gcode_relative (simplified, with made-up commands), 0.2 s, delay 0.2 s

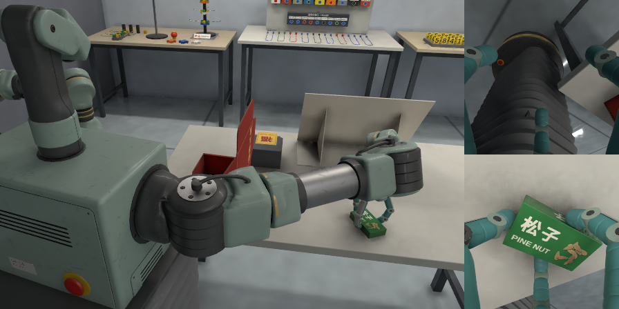R 542 -509 799, 0 0 -100, -81 -58 0, 60, tips 0 -39 146, 33 18 146, -33 18 146. L 358 261 922, 0 0 -100, 98 -17 0, 101, tips 0 58 147, 50 -29 147, -51 -29 146. Base. Camera -336 -397 1469, 82 28 -50, 33 -95 1

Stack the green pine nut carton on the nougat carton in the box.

T1 G91 G1 X0.4 Y0.6 Z31.5 A0.0 B0.0 C0.0 S45.1
T2 G91 G1 X0.0 Y0.0 Z0.0 A0.0 B0.0 C0.0 S101.1
